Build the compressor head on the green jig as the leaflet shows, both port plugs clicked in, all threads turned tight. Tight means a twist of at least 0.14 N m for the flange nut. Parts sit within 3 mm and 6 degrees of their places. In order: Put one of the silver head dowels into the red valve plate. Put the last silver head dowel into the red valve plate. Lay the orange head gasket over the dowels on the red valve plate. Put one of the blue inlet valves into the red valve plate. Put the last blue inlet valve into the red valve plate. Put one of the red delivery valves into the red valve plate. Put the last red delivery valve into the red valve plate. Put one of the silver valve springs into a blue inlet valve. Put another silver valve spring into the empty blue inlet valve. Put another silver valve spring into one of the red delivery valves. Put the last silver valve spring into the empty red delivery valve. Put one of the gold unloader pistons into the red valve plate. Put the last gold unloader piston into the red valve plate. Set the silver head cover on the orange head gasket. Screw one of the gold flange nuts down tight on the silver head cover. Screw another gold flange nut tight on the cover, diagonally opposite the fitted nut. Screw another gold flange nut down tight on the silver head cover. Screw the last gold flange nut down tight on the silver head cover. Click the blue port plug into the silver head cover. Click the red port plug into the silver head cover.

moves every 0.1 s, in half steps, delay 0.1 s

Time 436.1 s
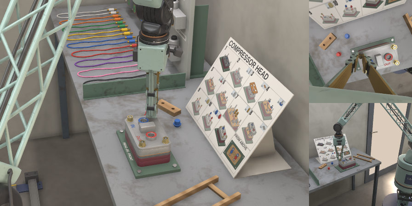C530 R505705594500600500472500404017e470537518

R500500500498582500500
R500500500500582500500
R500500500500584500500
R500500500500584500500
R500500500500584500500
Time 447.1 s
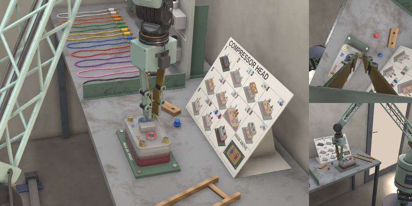C530 R505705594500600500567500574025e470537518

R500500500500416500500
R500500500500414500500
R500500500500414500500
R500500500500416500500
R500500500500416500500
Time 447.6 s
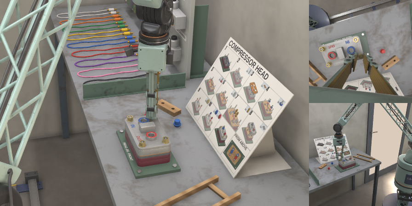C530 R505705594500600500496500600025e470537518

R500500500500414500500
R500500500500414500500
R500500500500418500500
R500500500500436500500
R500500500500458500486
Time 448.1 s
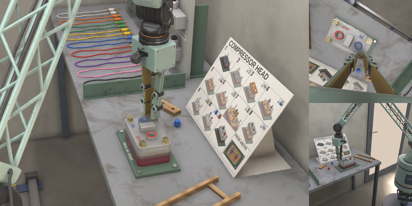C530 R505705594500600500431500572025e470537518

R500500500500484500500
R500500500500508500500
R500500500500538500500
R500500500500560500500
R500500500500576500500
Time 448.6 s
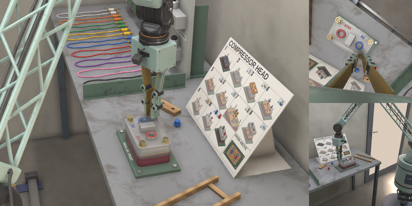C530 R505705594500600500443500582016e470537518

R500500500500582500493
R500500500500584500500
R500500500500582500500
R500500500500582500500
R500500500500582500500
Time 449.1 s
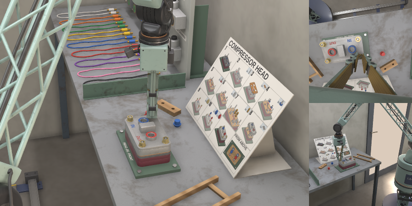C530 R505706594500600500514500599016e470537518

R500500500500584500500
R500500502500584500500
R500500502500582500500
R500500502500582500500
R500500500500584500500
